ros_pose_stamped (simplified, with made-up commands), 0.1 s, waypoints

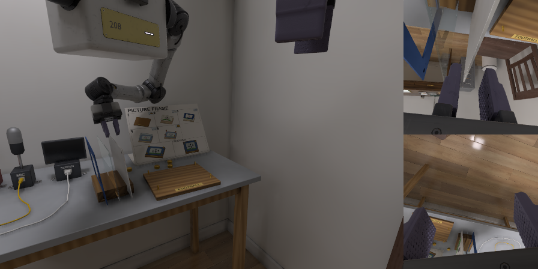R 577 -198 444, 0 0 -100, 0 -100 0, 94. L -53 -12 222, 51 -15 -85, 42 90 9, 24. Base. Camera 612 -470 398, -51 82 -25, 85 53 0
right_pose: {position: {x: 0.5773, y: -0.1981, z: 0.4444}, orientation: {x: 1.000, y: 0.000, z: 0.000, w: 0.000}}
right_gripper: {position: 0.0940}
left_pose: {position: {x: -0.0533, y: -0.0120, z: 0.2218}, orientation: {x: 0.218, y: 0.936, z: -0.016, w: 0.276}}
left_gripper: {position: 0.0244}
base: {forward: 0.0000, left: 0.0000, turn_left: 0.000}

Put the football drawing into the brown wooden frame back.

right_pose: {position: {x: 0.5773, y: -0.1980, z: 0.4439}, orientation: {x: 1.000, y: 0.000, z: 0.000, w: 0.001}}
left_pose: {position: {x: -0.0533, y: -0.0120, z: 0.2178}, orientation: {x: 0.218, y: 0.936, z: -0.016, w: 0.274}}
